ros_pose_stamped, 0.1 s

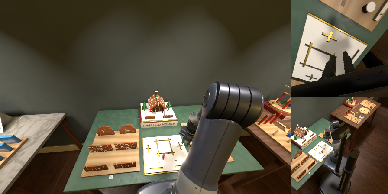R 350 -166 135, -6 7 -100, -73 -68 -1, 20. Base. Camera 28 144 782, 81 -9 -59, -11 -99 0
pose: {position: {x: 0.3502, y: -0.1656, z: 0.1353}, orientation: {x: -0.916, y: 0.398, z: 0.042, w: 0.022}}
gripper: {position: 0.0201}
base: {forward: 0.0000, left: 0.0000, turn_left: 0.000}

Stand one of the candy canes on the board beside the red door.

pose: {position: {x: 0.3599, y: -0.2259, z: 0.1340}, orientation: {x: -0.868, y: 0.495, z: 0.033, w: 0.019}}
base: {forward: -0.0001, left: 0.0000, turn_left: 0.000}
